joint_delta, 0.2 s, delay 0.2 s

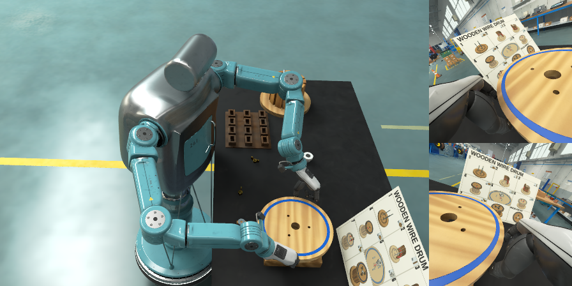R joints 80 49 -77 82 -102 47 -148, 622 -236 952, -4 33 -94, 99 13 0, 27, tips 13 18 124, 14 76 125, 6 43 74. L joints 99 22 -106 93 50 -55 103, 588 21 951, 5 -33 -94, -99 -14 0, 27, tips 13 -18 125, 14 -76 126, 6 -44 74. Torso joints 306. Base. Camera 763 -970 2157, -36 62 -69, 86 52 2

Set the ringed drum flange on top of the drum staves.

R567511505644402605731498t508501500i502498500m500500500 L575576521516645548318499t507499499i502501499m500500500 B500500500
